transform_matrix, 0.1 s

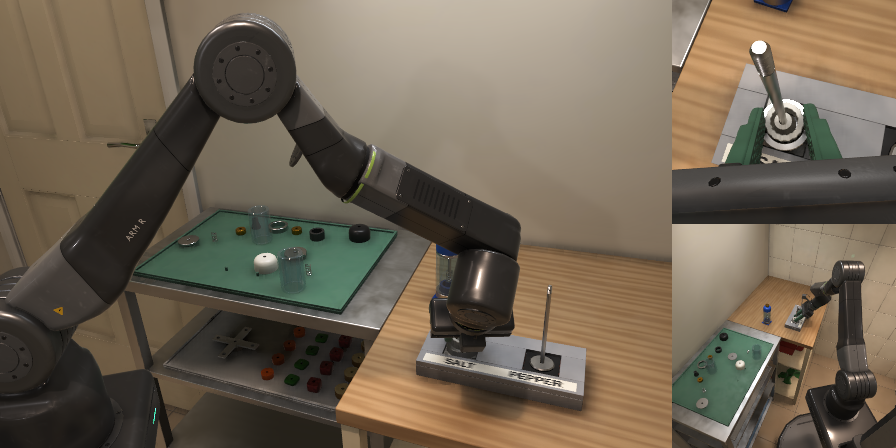R 660 36 55, 16 62 -76, 97 -25 0, 34. Base. Camera 364 -651 603, 14 89 -43, 98 -19 -7
matrix: 0.194 0.967 0.164 0.660 0.739 -0.254 0.624 0.036 0.645 0.000 -0.764 0.055; gripper: 0.034
base: 0.000 0.000 0.000

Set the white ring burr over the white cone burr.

matrix: 0.194 0.967 0.164 0.660 0.740 -0.254 0.622 0.035 0.644 0.001 -0.765 0.055; gripper: 0.051
